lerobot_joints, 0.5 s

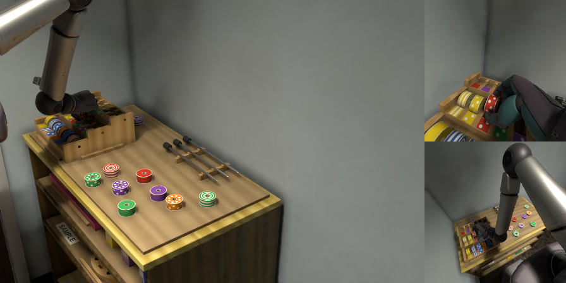R joints -1 69 22 122 -12 -67 11, 470 247 103, 25 56 -79, 94 6 34, 27, tips 15 17 125, 15 74 126, 7 44 66, -10 42 58, -21 40 53. Torso joints 721. Base. Camera -114 -1224 784, 54 70 -46, 79 -61 0
{"j1.pos": -0.5, "j2.pos": 69.1, "j3.pos": 21.5, "j4.pos": 121.5, "j5.pos": -12.3, "j6.pos": -67.4, "j7.pos": 10.5, "grip.pos": 29, "thumb_x.pos": 15.2, "thumb_y.pos": 16.5, "thumb_z.pos": 124.8, "index_x.pos": 15.0, "index_y.pos": 74.2, "index_z.pos": 125.8, "middle_x.pos": 6.5, "middle_y.pos": 43.7, "middle_z.pos": 65.6, "ring_x.pos": -10.2, "ring_y.pos": 41.8, "ring_z.pos": 58.3, "little_x.pos": -21.2, "little_y.pos": 40.4, "little_z.pos": 53.2, "t1.pos": 720.8, "forward.pos": 0.0, "left.pos": 0.0, "turn_left.pos": 0.0}

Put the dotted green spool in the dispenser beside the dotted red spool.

{"j1.pos": -0.3, "j2.pos": 66.4, "j3.pos": 22.0, "j4.pos": 123.1, "j5.pos": -11.8, "j6.pos": -66.4, "j7.pos": 10.3, "grip.pos": 46, "thumb_x.pos": 15.0, "thumb_y.pos": 6.7, "thumb_z.pos": 123.9, "index_x.pos": 14.9, "index_y.pos": 86.7, "index_z.pos": 125.8, "middle_x.pos": 6.5, "middle_y.pos": 43.6, "middle_z.pos": 72.4, "ring_x.pos": -10.2, "ring_y.pos": 38.9, "ring_z.pos": 63.0, "little_x.pos": -21.3, "little_y.pos": 40.4, "little_z.pos": 55.7, "t1.pos": 720.9, "forward.pos": 0.0, "left.pos": -0.1, "turn_left.pos": 0.0}
